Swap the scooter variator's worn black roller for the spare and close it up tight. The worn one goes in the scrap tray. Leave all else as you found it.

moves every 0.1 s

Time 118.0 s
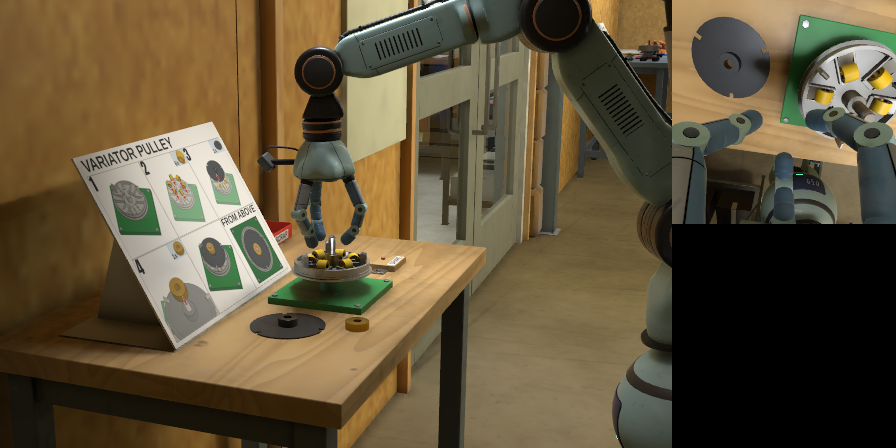C513 R495590607503600497562500579045t500470646i526515647m474515647e578508607

R484499480500461502500
R484500480500461502500
R484501479500461502500
R484503480500462502500
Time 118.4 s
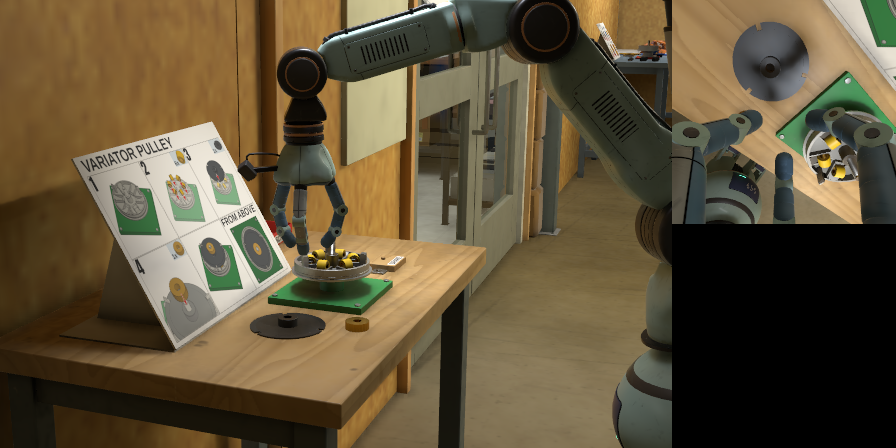C513 R489589599502600499515501599045t500470646i526515647m474515647e573512604

R484509481500463502500
R485515482500465502500
R489524486500472501500
R493529491500482501500
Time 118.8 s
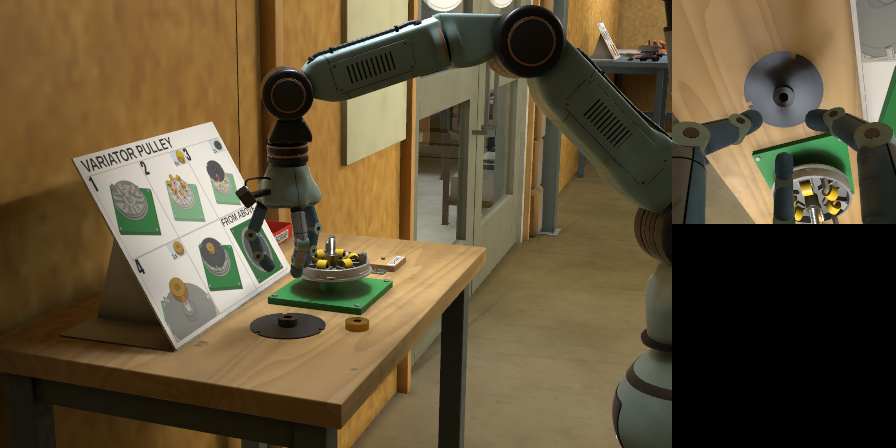C513 R482598591501600500462500593045t500470646i526515647m474515647e567517600

R497526496500492501500
R499520499
R500510500500500500500
hold
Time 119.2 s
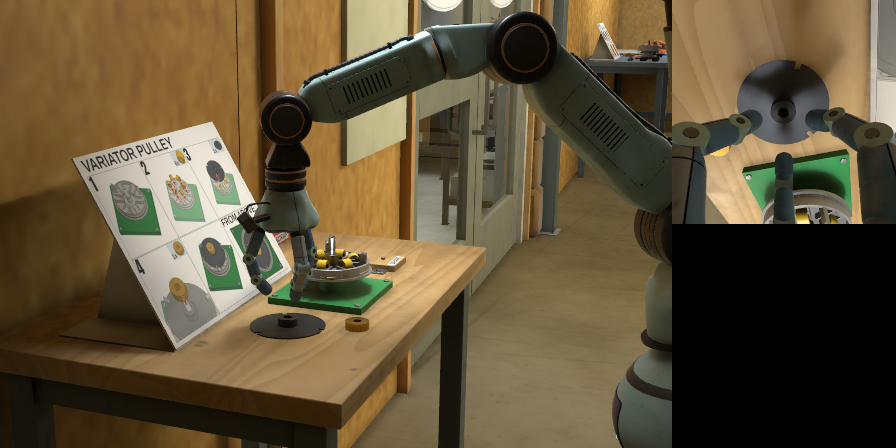C513 R482605591500600500459500591045t500470646i526515647m474515647e565519600

R500500500
hold
R500502500
R500509500
R500517499
R500520499
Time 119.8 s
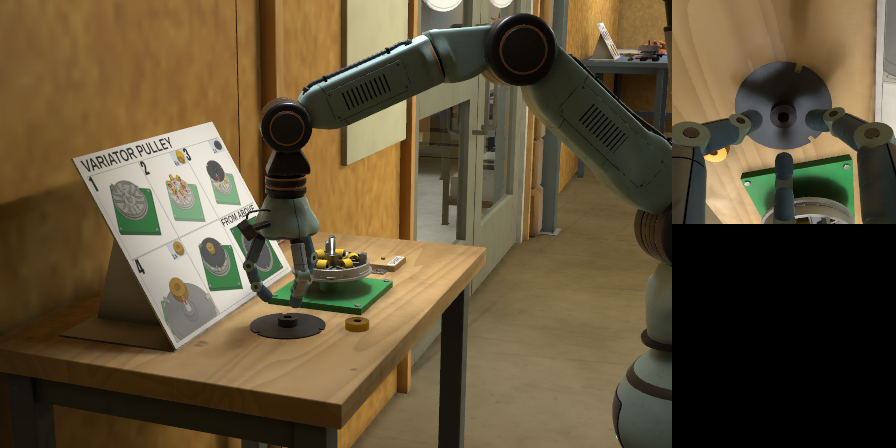C513 R482608591500600500459500591045t500470646i526515647m474515647e564520600

R500519499
R500515500
R500511500t500504500i496498500m504498500
R500508500
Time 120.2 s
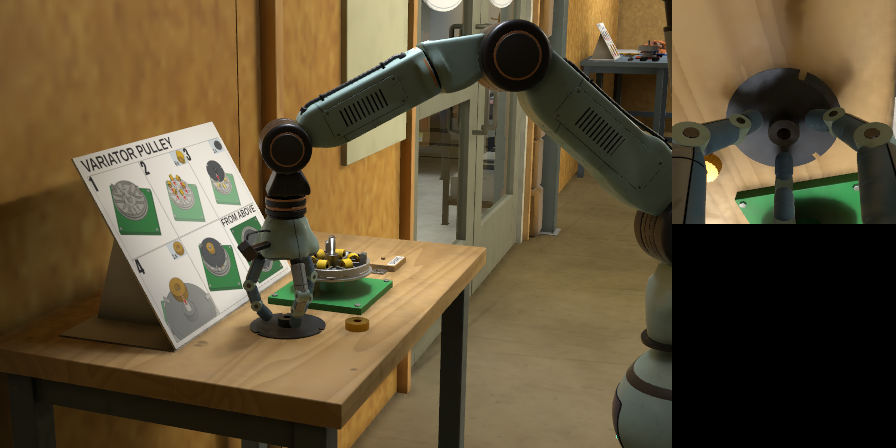C513 R482615590500600500459500591043t500471646i526515647m474515646e562522600

R500505500t500504500i496498500m504498500
Rt500504500i496497500m504497500
Rt500504500i496498500m504497500
Rt500504500i496498500m504498500
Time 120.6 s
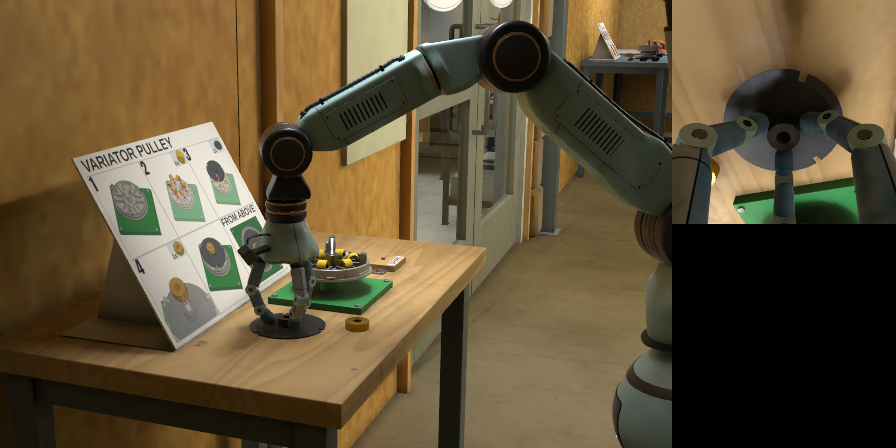C513 R481616590500600500459500591033t500476646i522512647m479512646e562522600

Rt500504500i496498500m504498500
Rt500504500i496498500m504498500
Rt500499500i496498500m500499500
Rt500502499i497498499m503498499
Rt500508496i491494495m510494495
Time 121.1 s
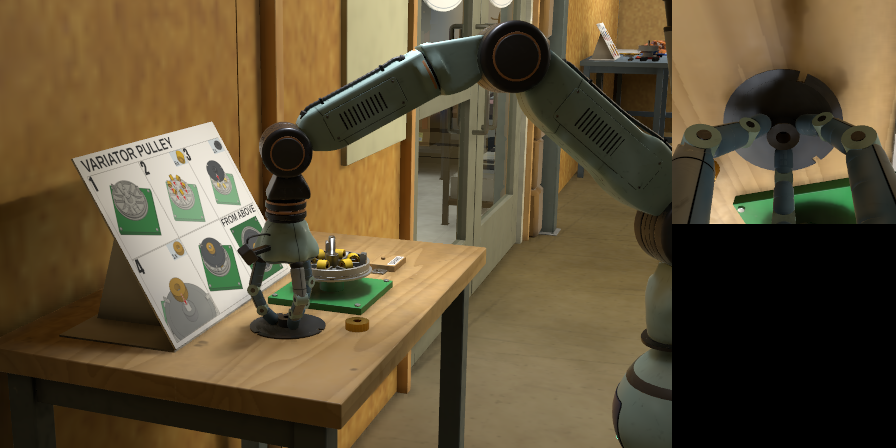C513 R481616591500600500459500591026t500478646i518510647m481510647e562522600

R500501499t500513495i486492492m516491492
R500493499t500513494i485491491m517491491
R500482500i485491492
R500470500m516491492
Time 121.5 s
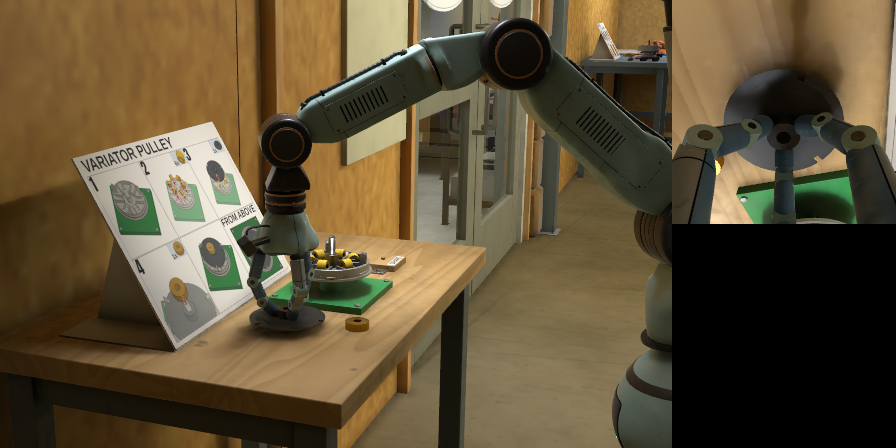C513 R481611590500600500459500591024t500480646i517510646m483510646e563521600

R500462501t500512495
R501454503
R504452508
R509459520
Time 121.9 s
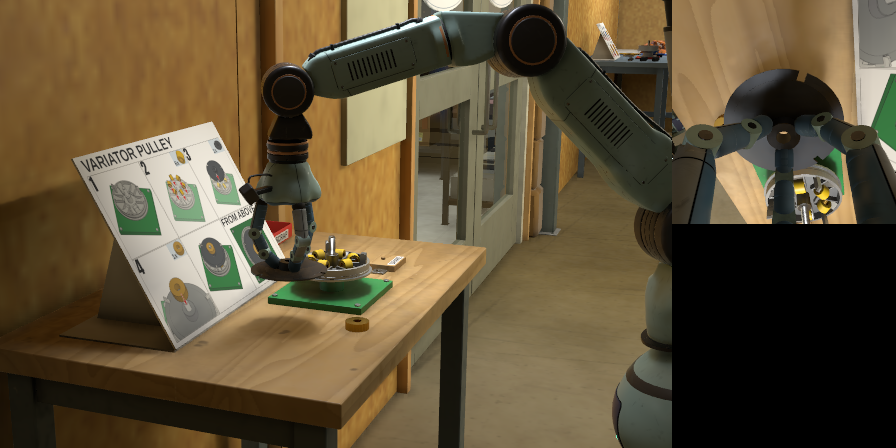C513 R483592593500600500459500591024t500480646i517509646m483510646e567516600

R513468532
R517482541500499500500
R519494546
R520500547
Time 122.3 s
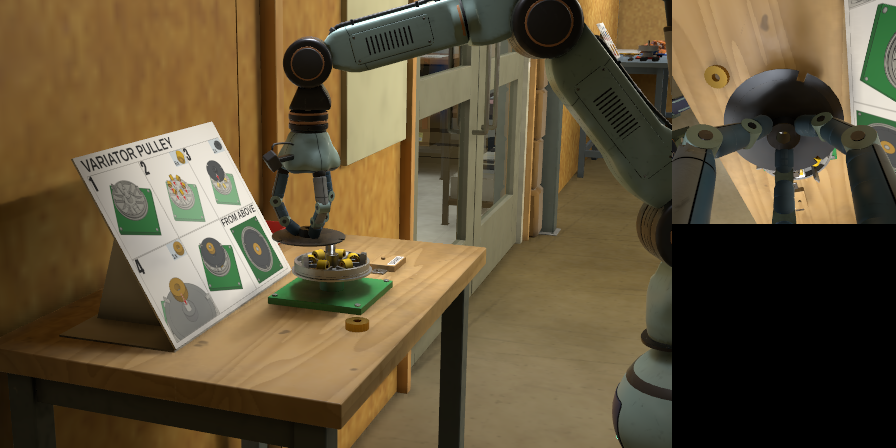C513 R489586608499600499458500591024t500480646i517509646m483510646e575510606

R519501545
R517501539
R513502531
R509506521
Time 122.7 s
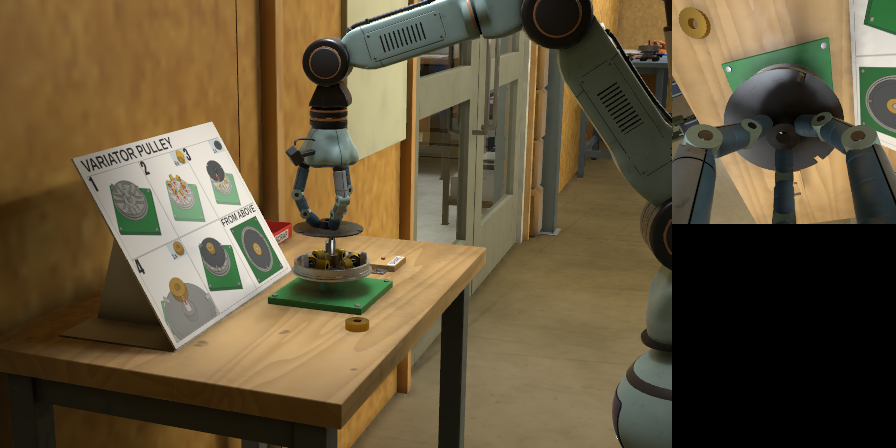C513 R497587625499600499458500591024t500480646i517509646m483510646e581507612

R505508513m515490492
R503506506
hold
hold
hold
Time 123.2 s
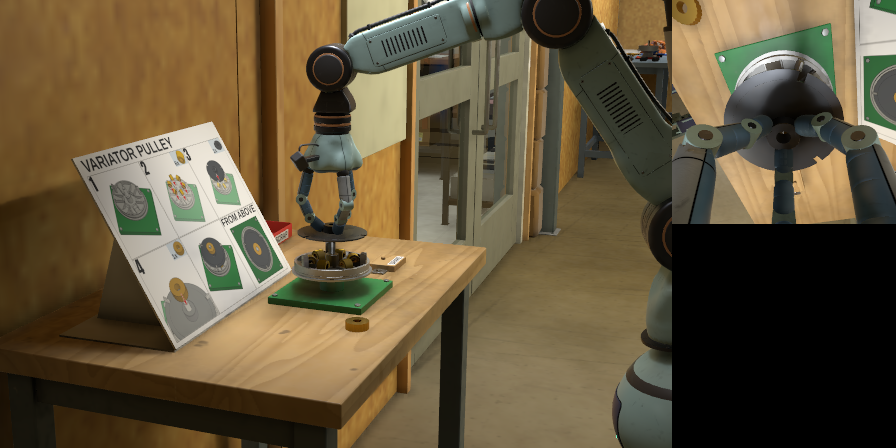C513 R498590628500600500458500591024t500480646i517509646m483510646e581507612

hold
R499502500500500499500
R499504500500501499500
R499506500
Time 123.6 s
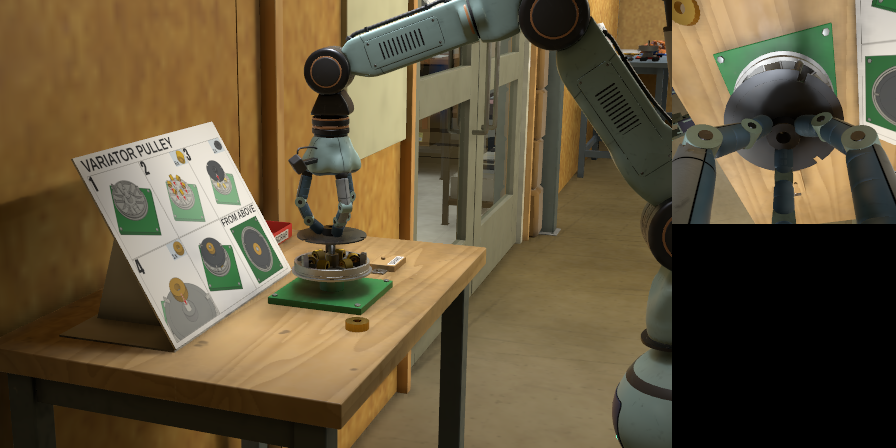C513 R498591628501600500459500591024t500480646i517509646m483510646e580507613

R500507500
R501510500
R501510500
R500506500
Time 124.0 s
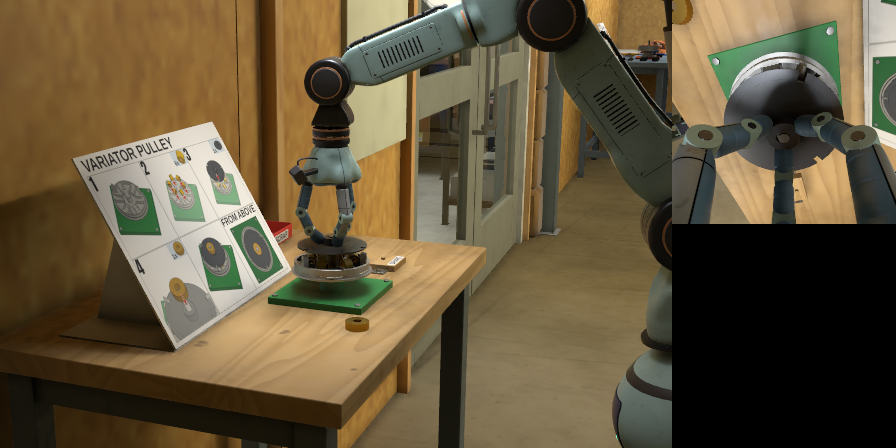C513 R498595628501600500459500591024t500480646i517509646m483510646e580508613

hold
hold
hold
R500501500
R500503500
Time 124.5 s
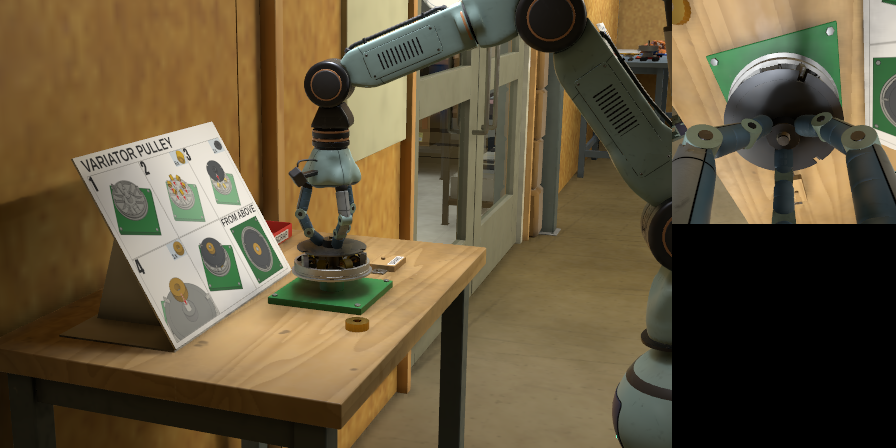C513 R498596628500600500459500591024t500480646i517509646m483510646e579508613

R500504500
R500504500
R501503500
R501503500
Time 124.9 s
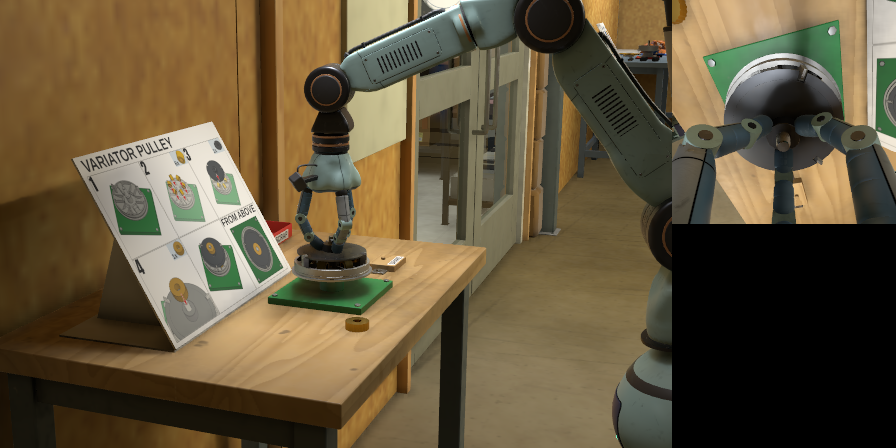C513 R498598628501600500459500591024t500480646i517509646m483510646e579509613

R500502500
R500501500
hold
hold
R500500500t500510496i489494495m511492494
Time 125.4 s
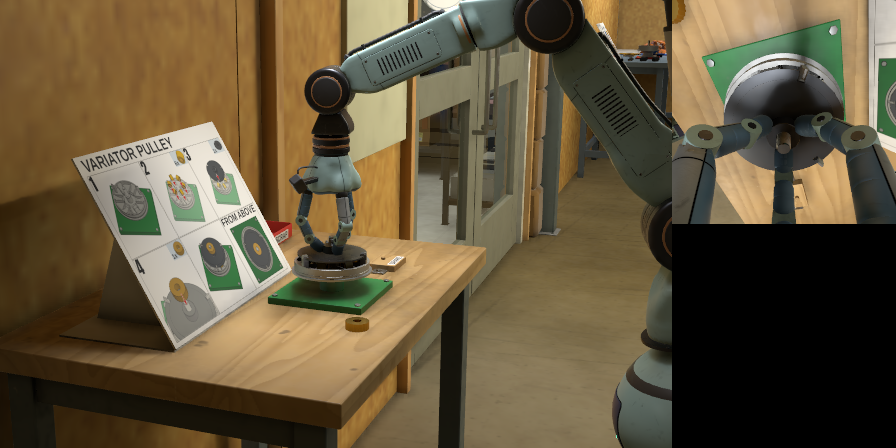C513 R498598628500600500459500591024t500480646i517509646m483510646e579509613

Rt500503499i496498499m504497499
Rt500499500i501500500m499501500
Rt500497500i503501500m497502500
Rt500495500i504502500m496502500
Rt500492500i507504500m493504500
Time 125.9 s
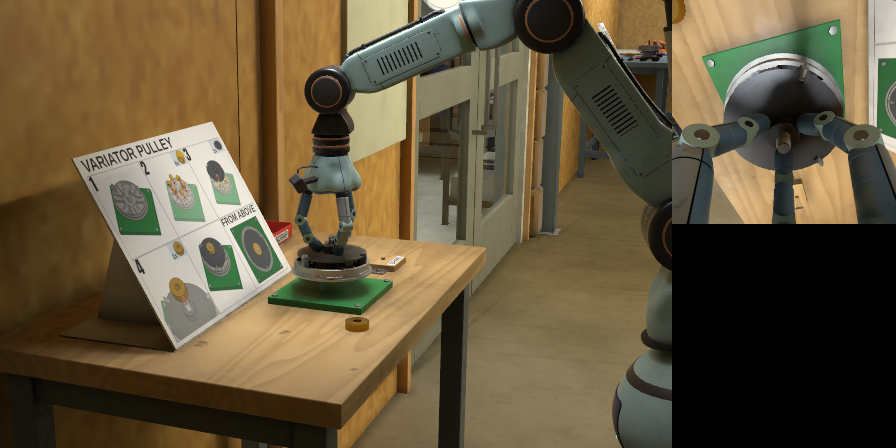C513 R498598628500600500459500591030t500476646i520511646m480511646e579509613

Rt500495500i506504500m495503500
Ri505504500
R500499500i502502500
R500494500
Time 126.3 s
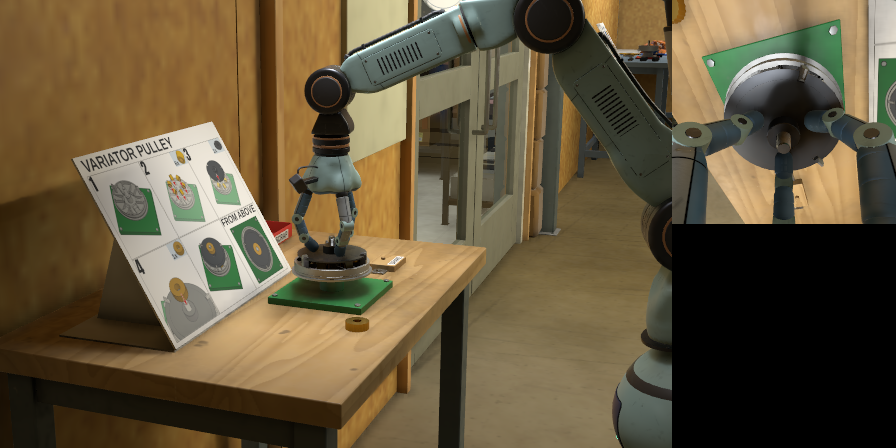C513 R498598628500600500459500591042t500471646i525515646m475514646e579509613

R500486500
R500478499500498500500
R501474496500493500500t500496500i503502500m496502500
R503480490500481500500
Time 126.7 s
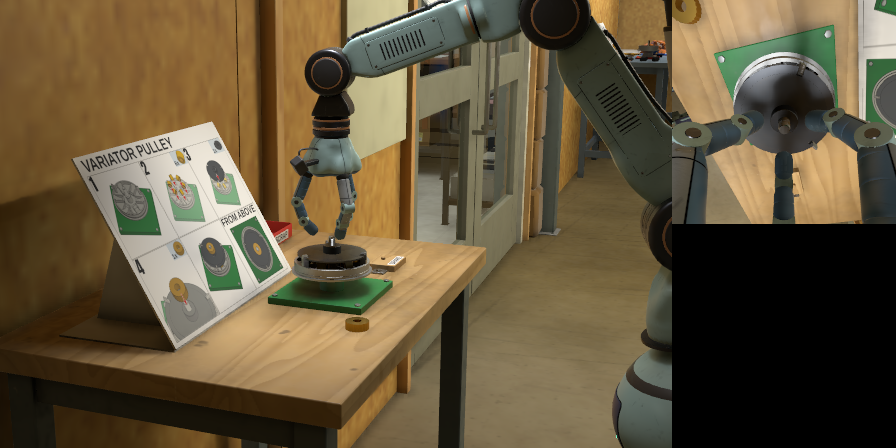C513 R498591628500600500456500590042t500471646i526515646m475514646e581507612

R504488483500468500500m497502500
R504494479500461500500
R505499478500459499500
R506502477499458499500
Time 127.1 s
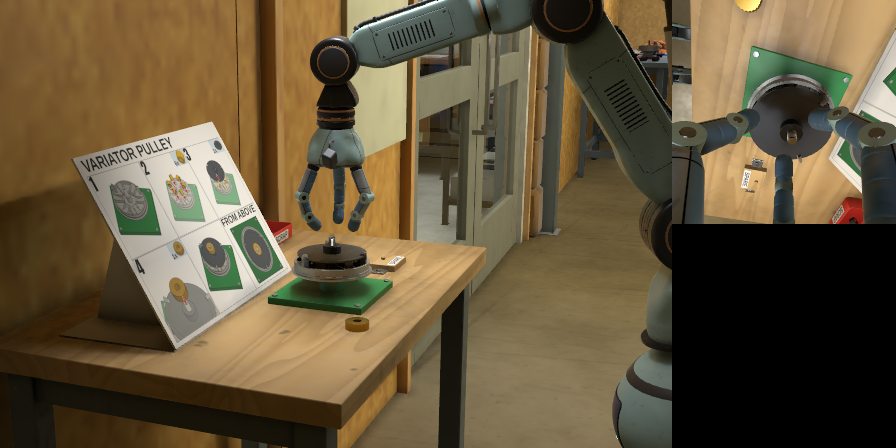C513 R500587619500600500415500553050t500467646i528517646m471516647e584505610

R506502477499458499500
R505502478500459500500
R505502478500458500500
R506502478499458500500
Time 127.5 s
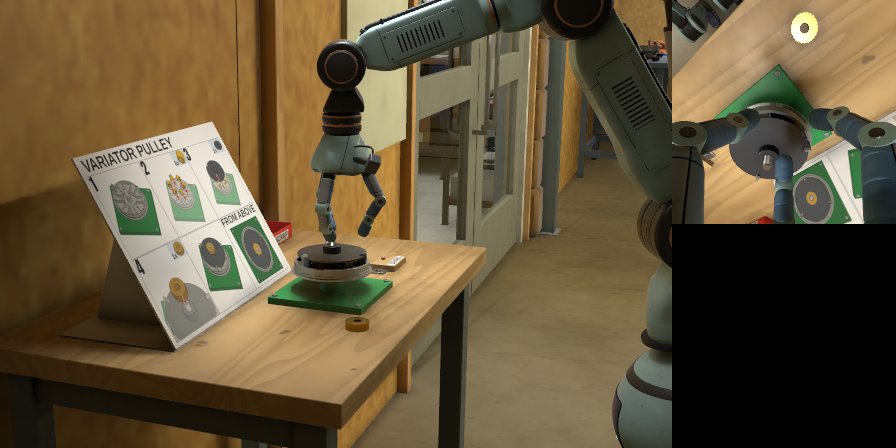C513 R502588610500600500400500493050t500467646i528517646m471517647e586503607

R506502478499458500500
R505502478500459499500
R505503477500458499500
R506506477499458500500
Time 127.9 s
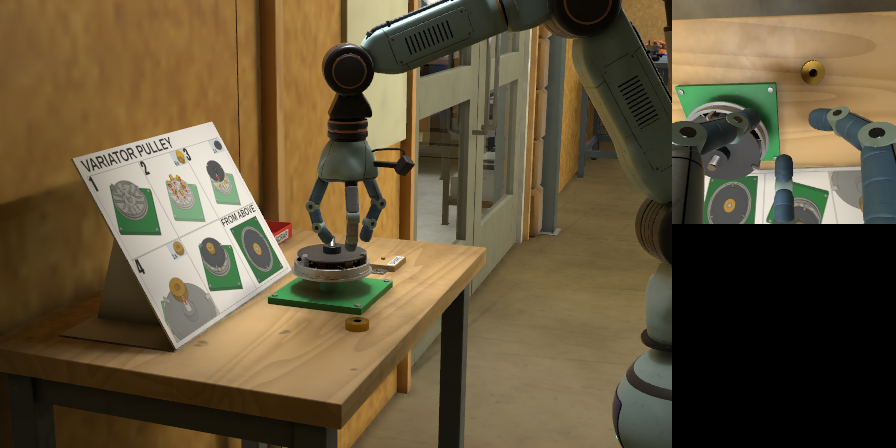C513 R505589600501600500424501435050t500467646i528517646m471517647e587502605

R506508479499460500500
R505513479500460500500
R504519480500463500500
R504527485500472500500
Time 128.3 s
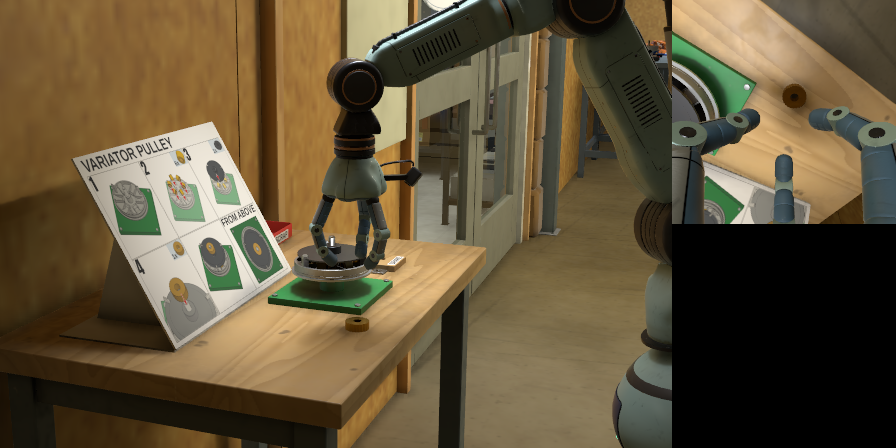C513 R507594591500600500474500403050t500467646i528517646m471517647e587502602

R503531491500483500500
R501528496499491500500
R500521499
R500511500500500500500
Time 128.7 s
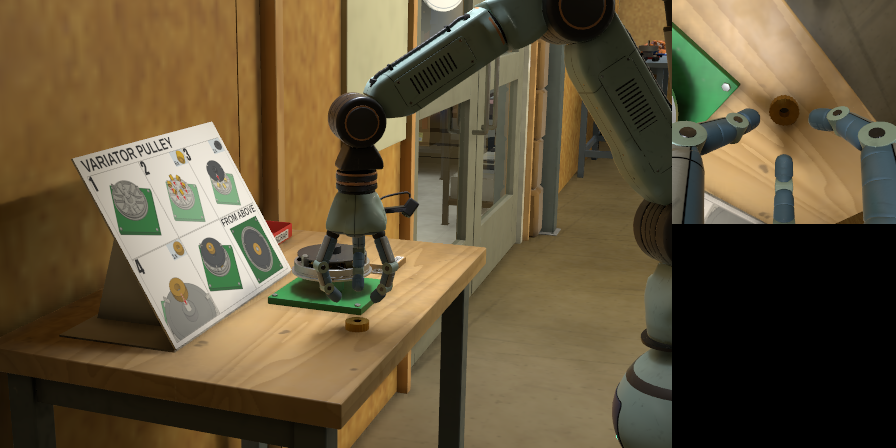C513 R507606588500600499491499400050t500467646i528517646m471517647e583505601

hold
hold
hold
R500511500
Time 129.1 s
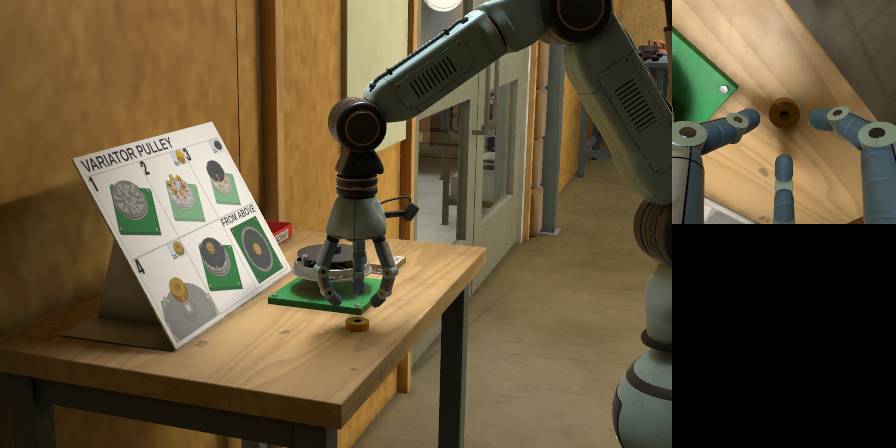C513 R507607588501600500490500400050t500467646i528517646m471517647e583505601

R501522500
R501523500
R500516500t500505500i497498500m504498500
R500510500
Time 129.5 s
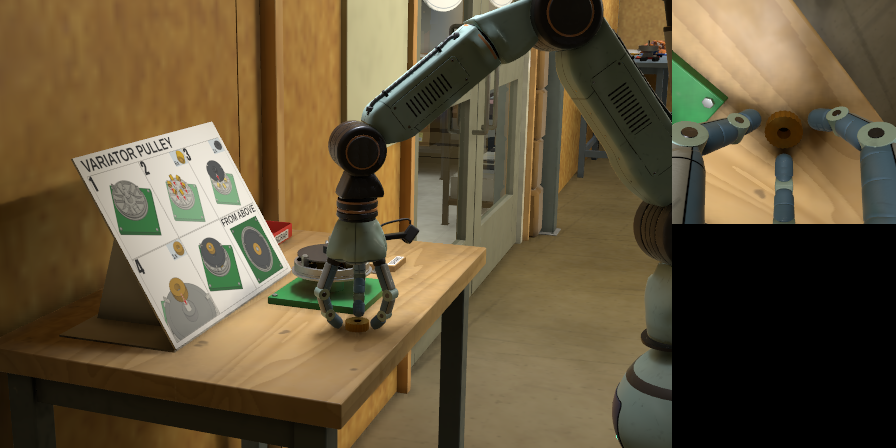C513 R508616588501600500490500400046t500470646i527516646m473516647e580507601

R500506500t500505500i497498500m504498500
Rt500505500i497498500m504497500
Rt500505500i497498500m504497500
Rt500505500i497498500m504498500
